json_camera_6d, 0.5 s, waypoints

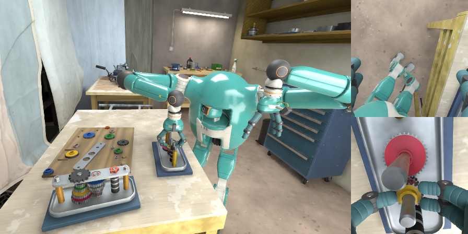R -21 140 857, -10 93 35, 99 5 14, 26, tips 0 -24 130, 12 18 131, -12 20 131. L 329 62 701, -7 93 36, -95 5 -31, 126, tips 0 75 145, 12 -74 147, -12 -74 147. Base. Camera 503, 7 -93 -36
{"right": {"position": [-0.021, 0.140, 0.857], "rotation": [-0.110, -0.362, 0.926, 0.989, 0.054, 0.139], "gripper": 0.026, "thumb": [0.000, -0.024, 0.130], "index": [0.012, 0.018, 0.131], "middle": [-0.012, 0.020, 0.131]}, "left": {"position": [0.329, 0.062, 0.701], "rotation": [0.308, 0.359, -0.881, -0.949, 0.051, -0.311], "gripper": 0.126, "thumb": [0.000, 0.075, 0.145], "index": [0.012, -0.074, 0.147], "middle": [-0.012, -0.074, 0.147]}, "base": [0.000, 0.000, 0.000]}

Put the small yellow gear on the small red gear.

{"right": {"position": [-0.022, 0.151, 0.861], "rotation": [-0.111, -0.361, 0.926, 0.989, 0.053, 0.139], "gripper": 0.012, "thumb": [0.000, -0.013, 0.125], "index": [0.012, 0.010, 0.127], "middle": [-0.012, 0.012, 0.127]}, "left": {"position": [0.329, 0.062, 0.701], "rotation": [0.307, 0.359, -0.881, -0.949, 0.050, -0.311], "gripper": 0.126, "thumb": [0.000, 0.075, 0.145], "index": [0.012, -0.074, 0.147], "middle": [-0.012, -0.074, 0.147]}, "base": [0.000, 0.000, 0.000]}
